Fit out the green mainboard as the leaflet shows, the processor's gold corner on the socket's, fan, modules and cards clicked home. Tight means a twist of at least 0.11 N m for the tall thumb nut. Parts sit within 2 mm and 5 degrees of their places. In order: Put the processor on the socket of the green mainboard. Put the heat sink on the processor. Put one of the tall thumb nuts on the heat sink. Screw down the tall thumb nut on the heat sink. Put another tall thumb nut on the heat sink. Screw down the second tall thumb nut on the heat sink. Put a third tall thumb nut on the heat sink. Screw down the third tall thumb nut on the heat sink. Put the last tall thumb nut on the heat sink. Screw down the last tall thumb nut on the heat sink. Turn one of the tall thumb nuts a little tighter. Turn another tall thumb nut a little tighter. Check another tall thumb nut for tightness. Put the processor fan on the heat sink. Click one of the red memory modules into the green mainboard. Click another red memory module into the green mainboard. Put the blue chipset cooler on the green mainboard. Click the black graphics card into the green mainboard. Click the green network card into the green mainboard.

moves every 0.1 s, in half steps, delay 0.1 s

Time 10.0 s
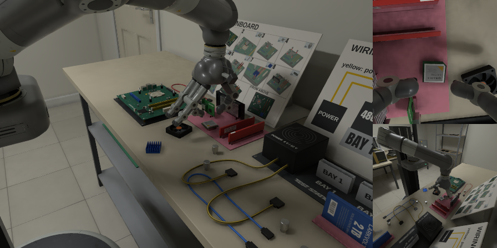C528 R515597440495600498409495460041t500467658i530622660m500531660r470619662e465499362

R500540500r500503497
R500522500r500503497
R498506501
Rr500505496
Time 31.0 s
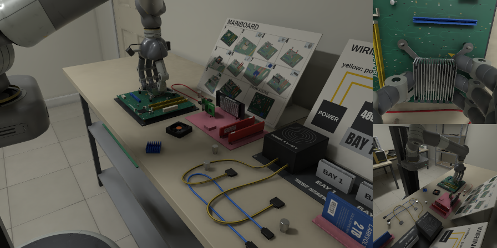C528 R469594501499600500448499586053t500460676i530536678m500536678r470536678e471494407

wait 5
R499500498t500507498i500496499m500496499r500497499
Rt500499500i500499500m500499500r500499500
Rt500498500i500502500m500502500r500502500
Rt500498500i500503500m500503500r500503500
Rt500497500i500504500m500504500r500504500
Rt500495500i500506500m500506500r500505500
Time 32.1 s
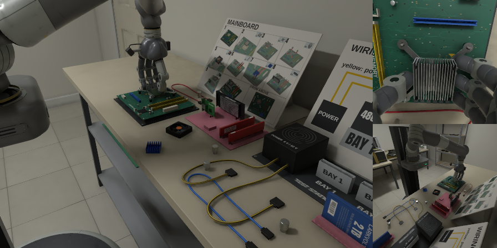C528 R469594501499600500448499586058t500458676i530538678m500539678r470539678e471494407

Rt500496500
Rt500498500i500503500m500503500r500503500
hold
hold
R500488500
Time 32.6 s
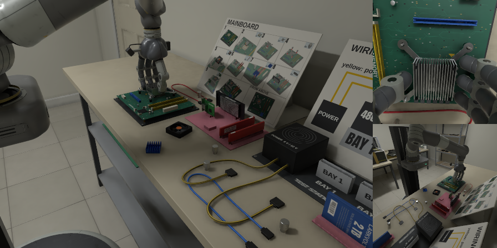C528 R469594501499600500448500586066t500454676i530543678m500543678r470543678e471494407

R500464500
R500460500
R500478500
hold
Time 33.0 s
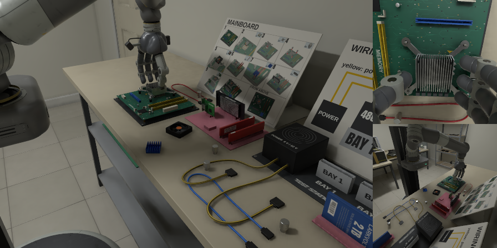C528 R469588501499600500448499586066t500454676i530543678m500543678r470543678e469490406

hold
Rt500498501i500505501m500503501r500505501
Rt500486504i500519501m500514503r500519502
Rt500469504i500554495m500530503r500555495
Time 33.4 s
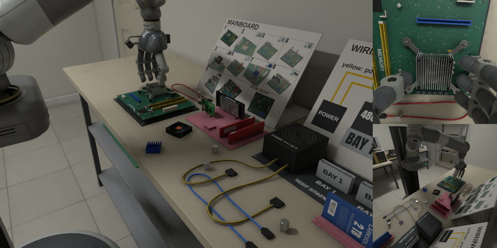C528 R469588501499600500448499586066t500454676i530544678m500544678r470544678e469490406

Rt500458500i500560489m500539500r500563488
Rt500468498i500559479m500534497r500558479
Ri500531484r500528486
Rt500489496i500516490r500515490
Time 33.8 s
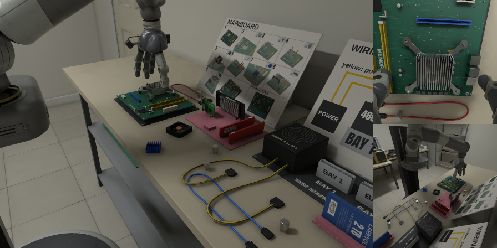C528 R469588501499600500448499586141t500417679i530605670m500582681r470607670e469490406

Ri500509493r500509493
Rt500496498
R500486500t500506499m500492499
R500460500t500512500m500489500
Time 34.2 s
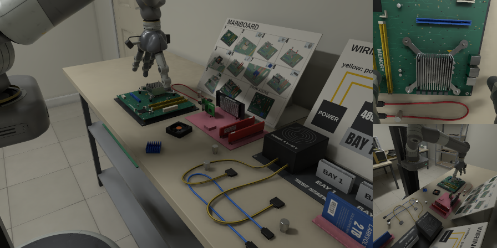C528 R469588501499600500448499586152t500408676i530623658m500590679r470623658e469490406

R515444499501500502500t500512500m500489500e490482489
R545448501503500501500t500510499m500490499e496492489
R579466501503500501500t500508499m500490499e501502496
R603484503503500501500t500507500m500490500e510516503
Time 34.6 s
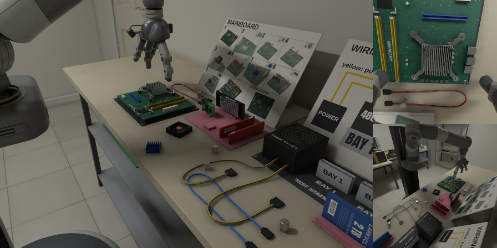C528 R474577501499600501448498586133t500421676i530625657m500577679r470625657e467487404

R613498502503500503500t500506500m500488500
R611502501505500502500t500506500m500488500
R594506500t500507500m500488500
R566512500t500508500m500488500
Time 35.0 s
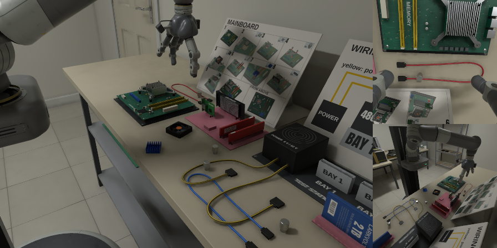C528 R497576502496600504448494585111t500428676i530625657m500563678r470625657e470491406

R539516503501500497500t500508500m500488500e509522507
R520514501t500509500m500488500
R508510499t500509500m500488500
R504508501t500510500m500488500
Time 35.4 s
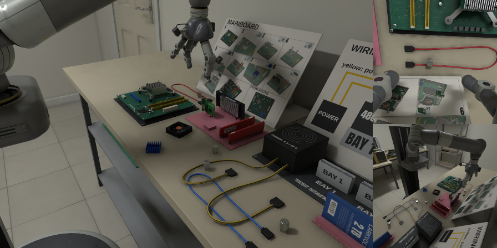C528 R508579502496600505448494585089t500436676i530625657m500549678r470625657e472496408

R504510501t500510500m500488500
R504510501t500509500m500488500
R502510499t500510500m500488500
R502512499t500511500m500495500
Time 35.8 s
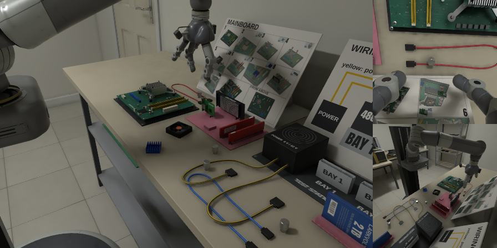C528 R509581502497600505448494585065t500447676i530625657m500535678r470625657e472497409

R502512499t500512500m500495500
R500512500t500512500m500497500
R500512500t500512500
R500510500t500513500
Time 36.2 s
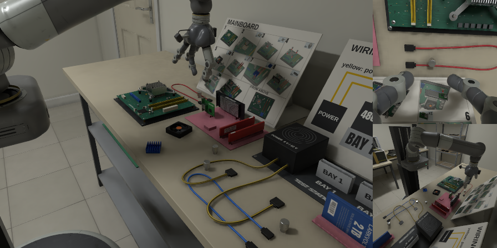C528 R509583502497600505448494585046t500459676i530625657m500528678r470625657e473498409

R500510500t500502499i500499501m500496499r500499500
R500510500t500505498i500496504m500489497r500496503
R500512500t500502500i500500499m500499500r500501500
R500512500t500508499i500499501m500494499r500499501
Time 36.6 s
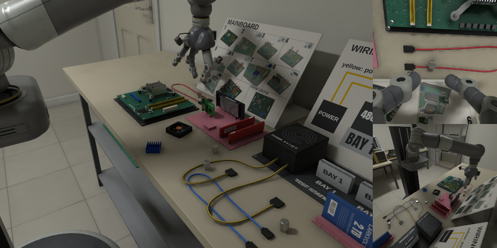C528 R509586502497600505448494585033t500467676i530624658m500523677r470623658e473499409

R500512500t500502501i500502498m500506502r500502498
R500510500t500502500i500505496m500505501
R500510500i500504497
R500512500
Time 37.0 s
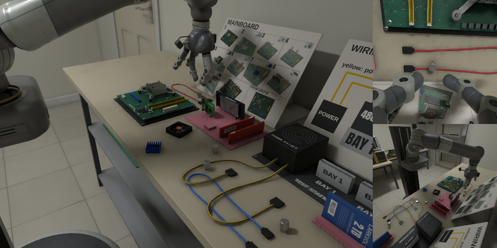C528 R509588502497600505448494585029t500471676i530622659m500523678r470623658e474501409

R500512500r500501500
R500512500
R500510500e505512496
R500510500
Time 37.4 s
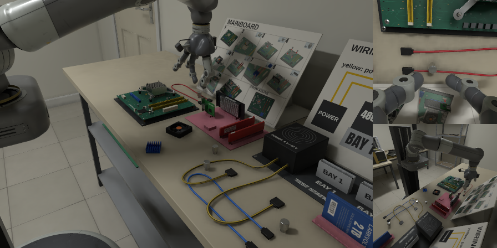C528 R509591502497600505448494585031t500471676i530624658m500526678r470626656e474502409

R499508498
R498504501
hold
R500500500
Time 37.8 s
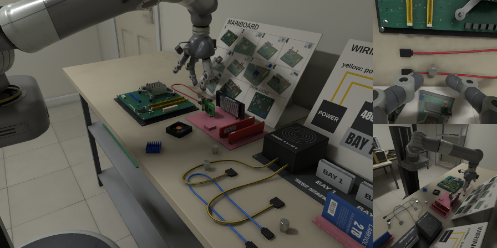C528 R509593502497600505448494585031t500471676i530624658m500526678r470625657e475503409

hold
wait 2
R502518499
R504536499
R504542499
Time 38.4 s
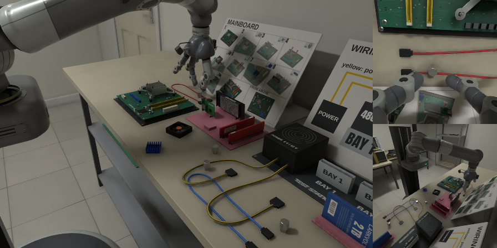C528 R509594502497600505448494585031t500471676i530624658m500526678r470625657e475504409

R500534500
R498520501
hold
hold
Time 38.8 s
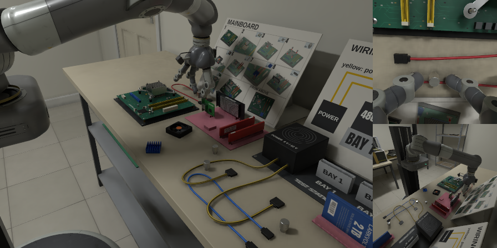C528 R510602502497600505448494585031t500471676i530624658m500526678r470625657e476508410

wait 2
Rt500504500m500496500
Rt500511500m500488500
Rt500511500m500488500
Rt500501500m500498499
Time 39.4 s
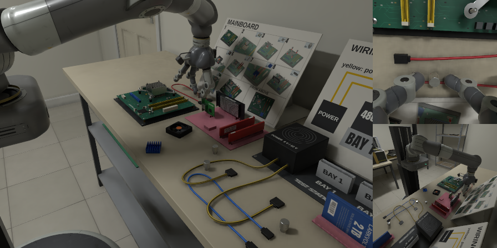C528 R510602502497600505448494585025t500474676i530624658m500523678r470625657e476508410

Rt500504499i500498501m500494498r500498502
Rt500504498i500494505m500493497r500493506
Ri500492507m500492498r500491508
Rt500505499i500494505r500491507
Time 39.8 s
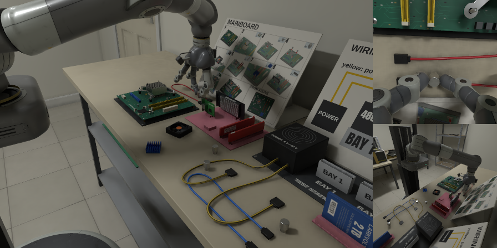C528 R510602502497600505448494585013t500480675i530619662m500516677r470623659e476508410

R500496500i500496503r500492506
R500476500r500494505
R500452500t500504499i500497502r500493505e494480494
R497426499r500496503e488468491
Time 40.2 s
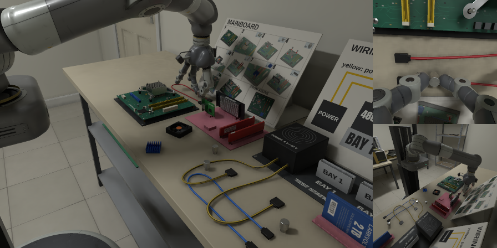C528 R510600502497600505448494585012t500480676i530613667m500516678r470613667e476506410

R489410500501498502500i500498501r500499500e483454493
R458418502i500497502e479448488
R425440504500498500500e479452484
R402468505500496500500i500496502e483464483
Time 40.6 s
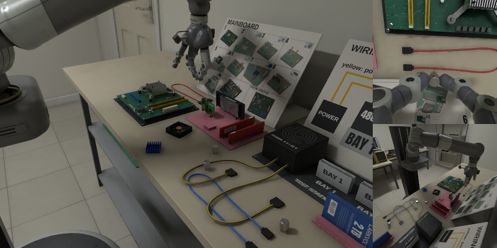C528 R505582502496600506447493585012t500480676i530610669m500516678r470606671e473497407

R390490508498496501500e489476487
R388500506498496501500
R388500506501496502500i500496502
R388500506501496502500i500495502e491486499
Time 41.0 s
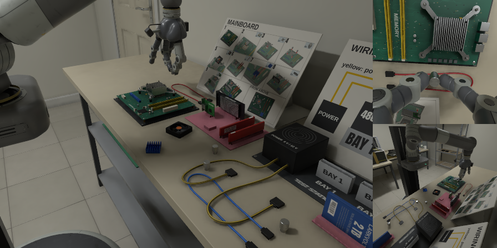C528 R482578503497600505445494583012t500480676i530606671m500516678r470605672e469490404

R389502506501496502500e494492506
R403512507499496503500e498496511
R423524504e504506516
R458538502501498502500
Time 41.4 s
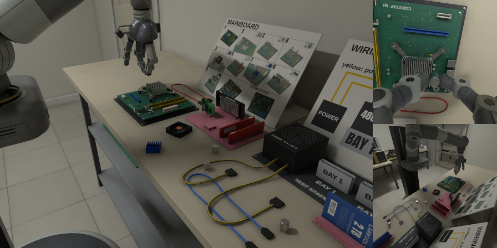C528 R458579504497600505442494582012t500480676i530601673m500516678r470605672e467487405

R487544500
R500528500
R500508500
hold
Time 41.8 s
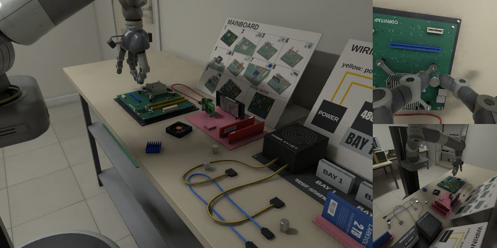C528 R453587505496600505442494581012t500480676i530601673m500516678r470605672e469490407

hold
hold
R501510502
R503518503
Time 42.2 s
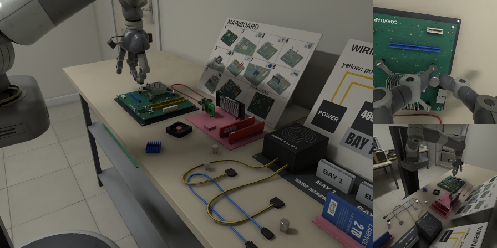C528 R452587505496600505442493581012t500480676i530601673m500516678r470605672e469490407

R503518503
R501512502500502500500
R500508500
R502508499
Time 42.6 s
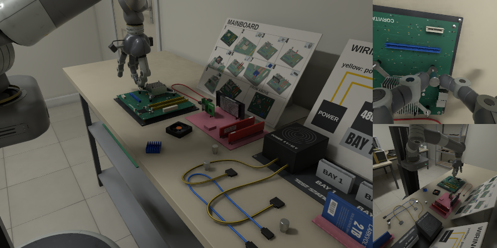C528 R453591505496600505442493581012t500480676i530601673m500516678r470605672e470492408

R499508498
R499510498
R500512500
R500508500
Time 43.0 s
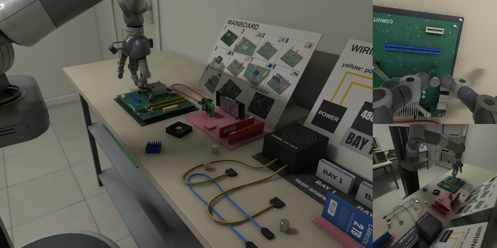C528 R453592505496600505443494582012t500481676i530601673m500516678r470605672e470493409

hold
hold
R500482500e499496496
R500464500e494488494
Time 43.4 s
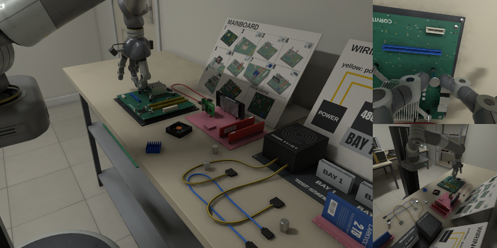C528 R453593505496600505443494582012t500480676i530601673m500515678r470605672e471493409

R500468500
R500480500t500504499i500499501m500495499
Rt500503499m500497499r500506496
R500498500t500501501i500524484m500504502r500520485
